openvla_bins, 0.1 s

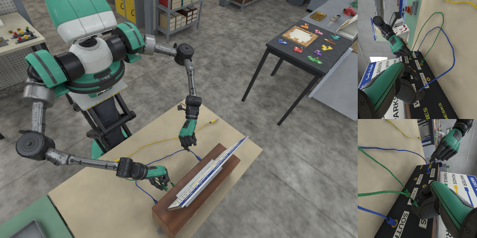R -67 294 873, 36 86 37, 71 -51 49, 2, tips 16 34 124, 16 57 126, 6 45 64, -10 42 57, -22 41 52. L 61 134 979, 38 86 35, 69 -51 51, 19, tips 15 -23 125, 16 -71 126, 6 -44 74, -10 -40 66, -22 -39 60. Base. Camera 991, 9 -62 -78

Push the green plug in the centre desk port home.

128 128 128 128 128 128 5 128 125 129 127 131 129 128 127 129 128 128 128 128 128 128 128 128 128 128 128 128 50 128 128 128 128 128 128 128 128 128 128 128 128 128 128 128 128 128 128
